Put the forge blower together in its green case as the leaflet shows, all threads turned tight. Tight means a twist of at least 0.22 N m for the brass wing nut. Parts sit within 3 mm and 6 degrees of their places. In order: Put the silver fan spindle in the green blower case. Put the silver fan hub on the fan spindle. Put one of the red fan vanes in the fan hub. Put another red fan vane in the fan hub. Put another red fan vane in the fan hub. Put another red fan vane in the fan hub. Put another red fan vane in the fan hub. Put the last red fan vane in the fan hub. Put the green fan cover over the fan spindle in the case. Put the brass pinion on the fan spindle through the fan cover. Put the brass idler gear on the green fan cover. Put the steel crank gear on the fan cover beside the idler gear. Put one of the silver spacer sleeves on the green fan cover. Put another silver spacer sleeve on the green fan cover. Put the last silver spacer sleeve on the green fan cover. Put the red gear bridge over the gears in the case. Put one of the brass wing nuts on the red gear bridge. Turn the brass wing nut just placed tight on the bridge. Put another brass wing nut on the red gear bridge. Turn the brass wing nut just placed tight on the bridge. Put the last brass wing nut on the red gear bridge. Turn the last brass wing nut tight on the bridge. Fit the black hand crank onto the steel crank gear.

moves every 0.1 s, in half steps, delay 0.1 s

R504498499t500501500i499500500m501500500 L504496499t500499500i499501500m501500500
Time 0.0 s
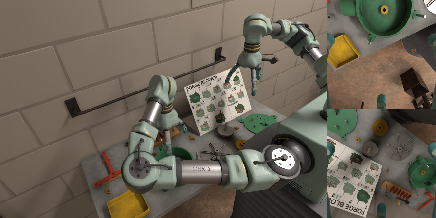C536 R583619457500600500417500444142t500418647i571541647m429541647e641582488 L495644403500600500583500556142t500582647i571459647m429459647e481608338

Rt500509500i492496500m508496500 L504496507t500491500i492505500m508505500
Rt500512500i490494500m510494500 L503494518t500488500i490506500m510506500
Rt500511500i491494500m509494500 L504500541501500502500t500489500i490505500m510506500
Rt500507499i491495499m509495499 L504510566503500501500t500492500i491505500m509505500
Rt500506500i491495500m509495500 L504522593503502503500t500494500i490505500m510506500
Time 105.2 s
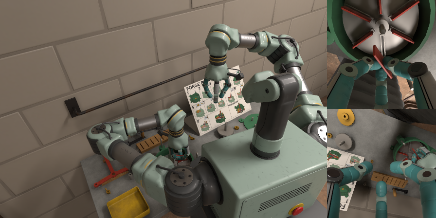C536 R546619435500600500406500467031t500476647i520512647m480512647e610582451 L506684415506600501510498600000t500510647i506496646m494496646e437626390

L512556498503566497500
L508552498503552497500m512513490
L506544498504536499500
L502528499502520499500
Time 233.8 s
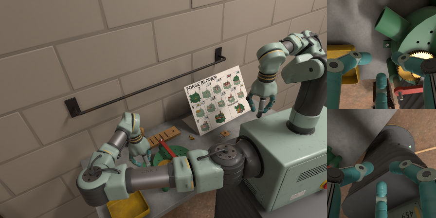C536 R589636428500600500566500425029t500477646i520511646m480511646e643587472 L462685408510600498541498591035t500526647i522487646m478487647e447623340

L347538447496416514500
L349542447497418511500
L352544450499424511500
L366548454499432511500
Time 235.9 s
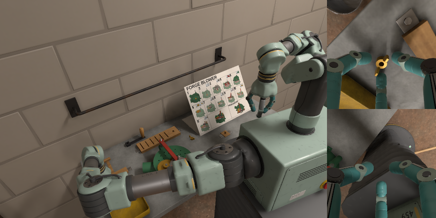C536 R589636428500600500566500425029t500477646i520511646m480511646e643587472 L419712394500600500463500593035t500526647i522487646m478487647e448627335

hold
L503500497500502500500m499500500
hold
hold
Lt500496500i497502501m503502501
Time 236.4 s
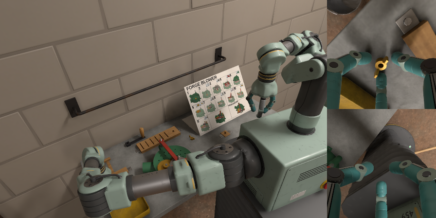C536 R589636428500600500566500425029t500477646i520511646m480511646e643587472 L419712394500600500464500593035t500526647i522487646m478487646e448627335

Lt500495500
Lt500494500i496502500m504503500
Lt500494500i495503500m505503500
Lt500495500i495503500m506503500
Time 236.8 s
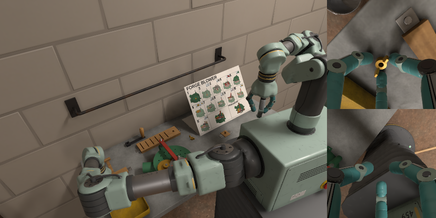C536 R589636428500600500566500425029t500477646i520511646m480511646e643587472 L419712394500600500464500593029t500521647i519489647m479488647e448627335

Lt500494500i495503500
Lt500494500i495503500m505503500
Lt500494500i495503500m505503500
Lt500500499i499501499m506503499
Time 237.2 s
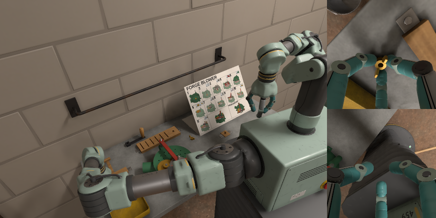C536 R589636428500600500566500425029t500477646i520511646m480511646e643587472 L419712394500600500464500593017t500515647i515491647m485491647e448627335

Lt500499499i498502499m502501499
Lt500494498i493504497m506503497
Lt500490496i489506495m509505495
L502500499
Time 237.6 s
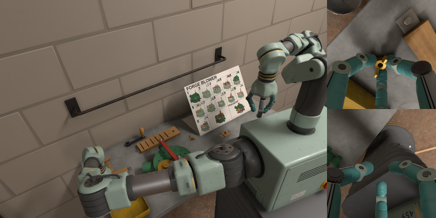C536 R589636428500600500566500425029t500477646i520511646m480511646e643587472 L419712394500600500464500593015t500514647i514491647m486493647e448627335

L504496499i490507495
L504490499
L504482499m510505495
L502474499
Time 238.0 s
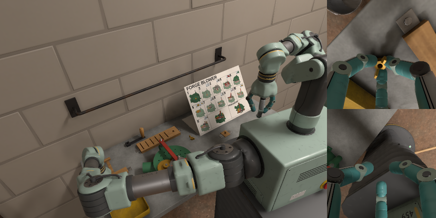C536 R589636428500600500566500425029t500477646i520511646m480511646e643587472 L419712394500600500464500593013t500512647i513492647m487493647e448627335

L502470499
L502470499
L502476499
hold
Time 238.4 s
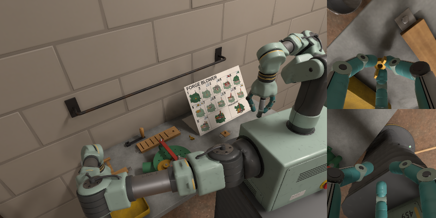C536 R589636428500600500566500425029t500477646i520511646m480511646e643587472 L419709394500600500464500593013t500512647i513492647m487493647e448626334

hold
Li490504495
hold
hold
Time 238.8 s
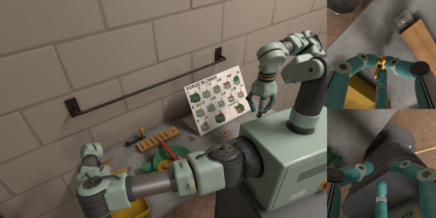C536 R589636429500600500566500425029t500477646i520511646m480511646e643587472 L419707394500600500464500593012t500512647i514493647m487493647e448626334

L507470502
L513444508501502502500
L533420525501504502500
L556412543501506502500
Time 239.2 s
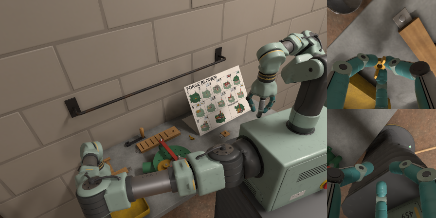C536 R589636429500600500566500425029t500477646i520511646m480511646e643587472 L419704394500600500464500593012t500512646i514493647m487493647e448625333

L580418563500506500500i489503495
L595430577498508501500
L607444586498508501500
L612452589498508501500
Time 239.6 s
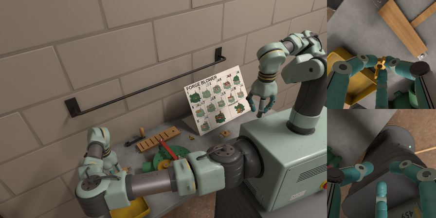C536 R589636428500600500566500425029t500477646i520511646m480511646e643587472 L429692403499600500467500595012t500511646i513492647m486493647e448624335

L614458590500508500500
L615458592501510502500
L615460592501510502500e497496604
L617460593501510502500
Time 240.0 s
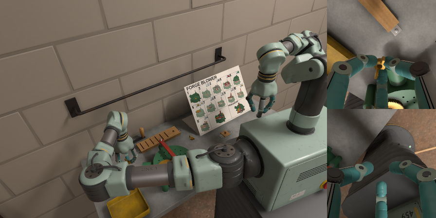C536 R589636429500600500566500425029t500477646i520511646m480511646e643587472 L446685417499600500472500596012t500511646i513491647m486493647e447625347

L617460591498510501500
L617460591498510501500t500494498m511504495
L611464587500508500500
L603468581500506500500
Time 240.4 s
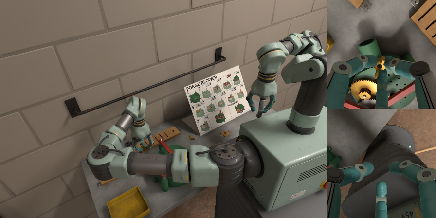C536 R589636429500600500566500425029t500477646i520511646m480511646e643587472 L464679432498600499477500597012t500511646i513491647m486493647e447623364

L586478567500506500500
L569486554
L547498536
L529508520
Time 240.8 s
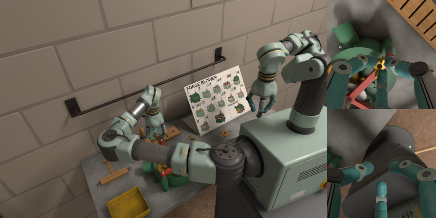C536 R589636429500600500566500425029t500477646i520511646m480511646e643587472 L479676443497600499480501598012t500511647i513491647m486493647e451622380

L515510508
hold
hold
hold
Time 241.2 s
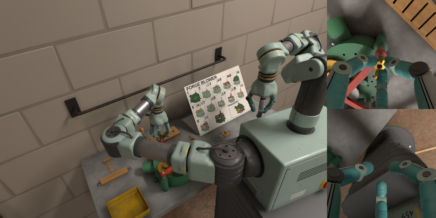C536 R589636428500600500566500425029t500477646i520511646m480511646e643587472 L482677446497600499481501598012t500511647i513491647m486493647e452623384

Lm512503494
hold
hold
L502500499502500499500
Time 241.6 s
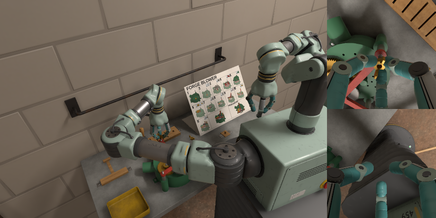C536 R589636429500600500566500425029t500477646i520511646m480511646e643587472 L482677446498600499481501598012t500511647i513491647m487492647e452623384

L500502500
L500506500
L502508499
L502510499
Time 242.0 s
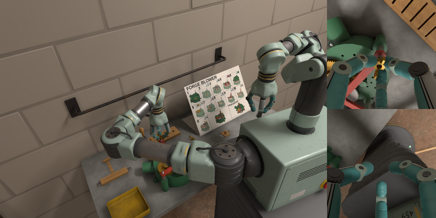C536 R589636428500600500566500425029t500477646i520511646m480511646e643587472 L482678446498600500481500598012t500511647i513491647m487492647e452624383

L502508499
L502508499
L501506497
L501504497
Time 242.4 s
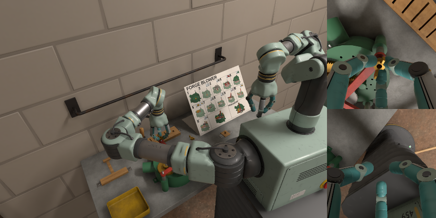C536 R589636429500600500566500425029t500477646i520511646m480511646e643587472 L482680446498600500481500598012t500511647i513491647m487492647e452625383

hold
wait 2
L504504499
L504510499499500503500
hold
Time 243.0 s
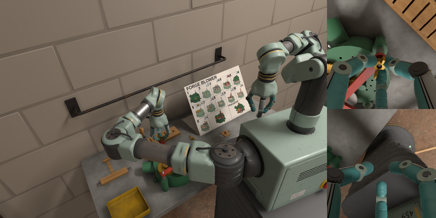C536 R589636429500600500566500425029t500477646i520511646m480511646e643587472 L482681446498600500481500598012t500511647i513491647m486492647e452626383

L504504499
hold
hold
Lt500498499i494502498m506502498
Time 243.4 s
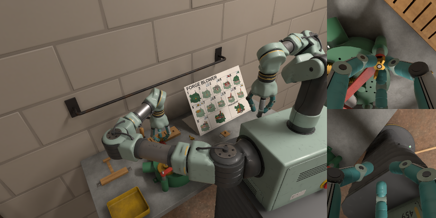C536 R589636428500600500566500425029t500477646i520511646m480511646e643587472 L482682446497600499481500598013t500511647i514491647m486492647e453626384

Lt500499500i499500500m500500501
Lt500502500i501499500m499499500
Lt500503500i502499500m498499500
Lt500504499i503498499m497498499
Lt500510500i507496500m493496500
Lt500517500i513493500m486491500
Lt500514500i509495500m489493500
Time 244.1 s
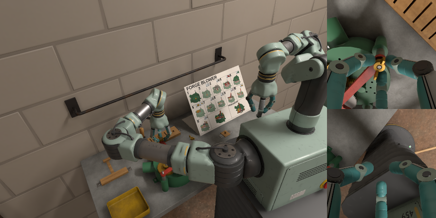C536 R589636429500600500566500425029t500477646i520511646m480511646e643587472 L482683446497600499481500598022t500517647i517489647m482490647e453626384

Lm495497500
hold
L507496489i501500500
L515492474501500496500
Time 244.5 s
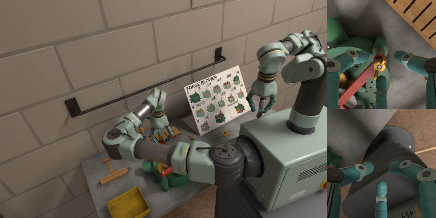C536 R589636428500600500566500425029t500477646i520511646m480511646e643587472 L482682446497600499481500598046t500531647i526484647m473484647e453626384

L528490462
L540492460501500496500
L541494458
L532496454
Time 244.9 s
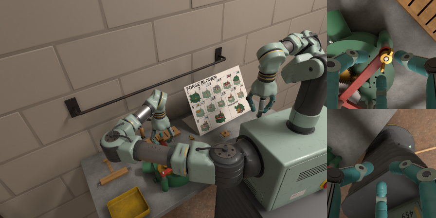C536 R589636428500600500566500425029t500477646i520511646m480511646e643587472 L485682442499600500481500598046t500531647i527484647m473484647e452626381

L511498448
L488498447
L467498460
L451498478
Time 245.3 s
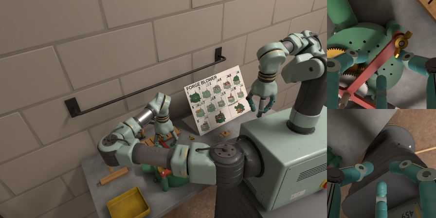C536 R589636429500600500566500425029t500477646i520511646m480511646e643587472 L488682435499600500481500598047t500533647i527484647m473484647e450627376

L449498504t500497500
L455498529t500498500
L472500544
L496500554
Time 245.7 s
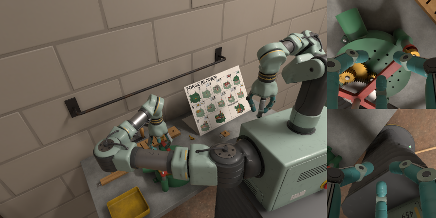C536 R589636428500600500566500425029t500477646i520511646m480511646e643587472 L481682433500600499481500598044t500528646i527484647m473484647e449626371

L521498548t500503500
L543498537
L554496512t500504501
L559496488t500503501
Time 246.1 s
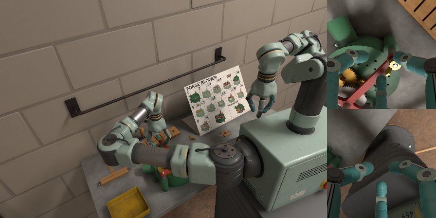C536 R589636429500600500566500425029t500477646i520511646m480511646e643587472 L481682441499600499480501598045t500529646i527484647m473484647e451626378

L547496464
L530498449
L504498444
L478498448t500496499
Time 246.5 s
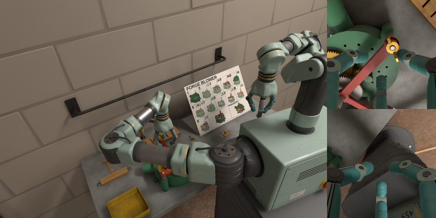C536 R589636429500600500566500425029t500477646i520511646m480511646e643587472 L489682438499600500481500598048t500535648i527484647m473484647e451627379

L458498467t500495499
L448498489t500494498
L450498516t500495499
L461498537t500497499
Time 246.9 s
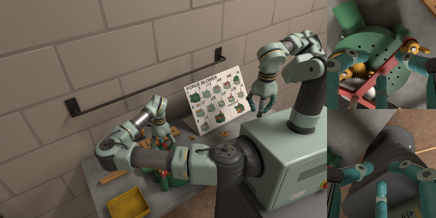C536 R589636428500600500566500425029t500477646i520511646m480511646e643587472 L484682432500600500481500598046t500531647i527484647m473484647e449627372

L482498550t500501500
L509498554
L533498544t500504501
L550498526t500505502
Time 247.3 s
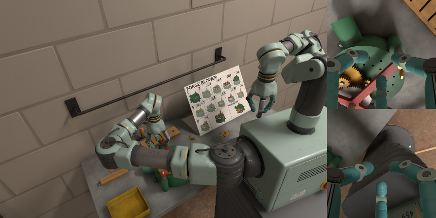C536 R589636428500600500566500425029t500477646i520511646m480511646e643587472 L480682438500600499481501598042t500526645i527484647m473484647e450626375

L559498500t500506502
L555498474
L539498456
L516498445
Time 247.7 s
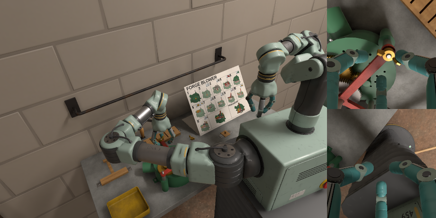C536 R589636429500600500566500425029t500477646i520511646m480511646e643587472 L487682441499600500481500598047t500533647i527484647m473484647e451627380

L490498447
L467498456t500495499
L453496477t500494499
L448496502t500494499
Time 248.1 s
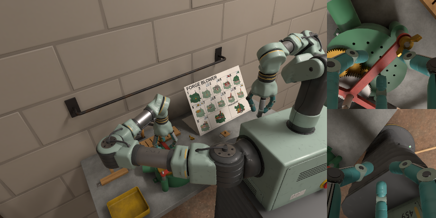C536 R589636429500600500566500425029t500477646i520511646m480511646e643587472 L487682433499600500481500598048t500535647i527484647m473484647e450627374

L454498527
L470498545
L496500554
L522498550t500503501
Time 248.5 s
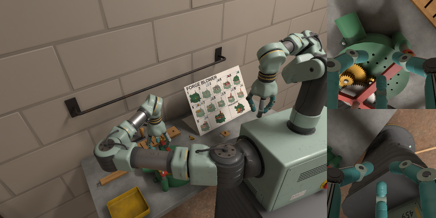C536 R589636428500600500566500425029t500477646i520511646m480511646e643587472 L480682435500600499481501598043t500527646i527484647m473484647e449626372

L542498535t500504501
L557496514t500505501
L557496488t500504501
L550496465t500502500
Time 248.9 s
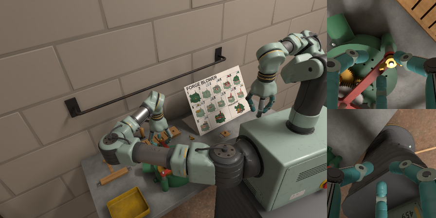C536 R589636429500600500566500425029t500477646i520511646m480511646e643587472 L483683441499600499480500598045t500530647i527484647m473484647e451627380

L528498449
L503498442t500498499
L478498450t500496499
L458498467t500494499
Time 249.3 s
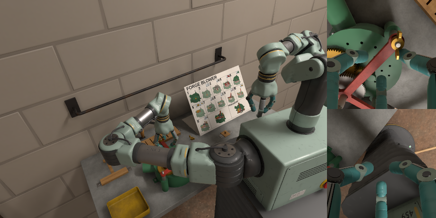C536 R590636429500600500566500425029t500477646i520511646m480511646e643587472 L489682436499600500481500598049t500536648i527484647m473484647e450628377

L451498490t500494499
L450498514t500495499
L463498535
L482498550
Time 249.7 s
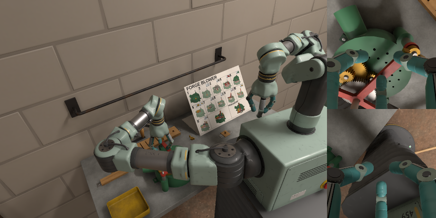C536 R589636428500600500566500425029t500477646i520511646m480511646e643587472 L482683433500600499481500598044t500528646i527484647m473484647e449627371

L508498552
L531498545t500504501
L548498527t500505501
L559498502t500506502
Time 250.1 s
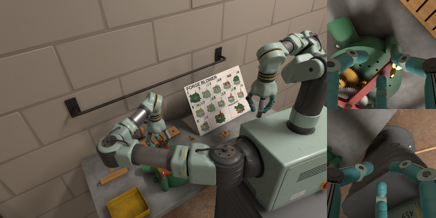C536 R589636428500600500566500425029t500477646i520511646m480511646e643587472 L480683440499600499480500598042t500526645i527484647m473484647e450627377

L555498476t500504501
L539498456
L519498454
L506498467t500497499
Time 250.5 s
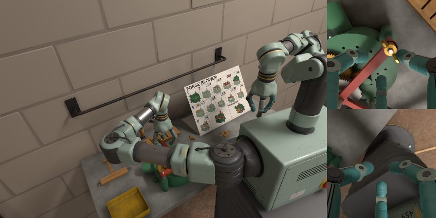C536 R589636429500600500566500425029t500477646i520511646m480511646e643587472 L488683439499600500481500598048t500535647i527484647m473484647e451628380

L505498490t500495499
L506498513t500494499
L503498530t500493499
L493496538t500495499
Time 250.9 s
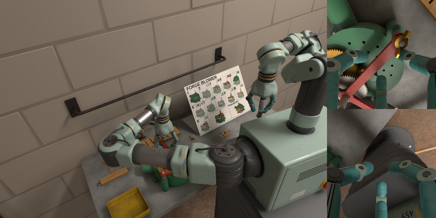C536 R589636428500600500566500425029t500477646i520511646m480511646e643587472 L489683436499600500481500598047t500533647i527484647m473484647e451628378

L476494545t500499500
L458492553t500501500
L457492551t500502500
L471494534
